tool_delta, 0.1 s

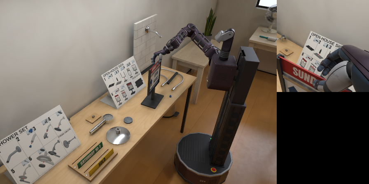R 150 805 1521, -24 87 -44, -93 -7 37, 17, tips 12 24 104, 18 54 105, 4 54 105, -10 55 102, -23 57 91. Base. Camera 1161, 2 58 82, 100 -3 0

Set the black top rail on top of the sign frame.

R517503469500500500504t500498500i500502500m500502500r500501500l500501500
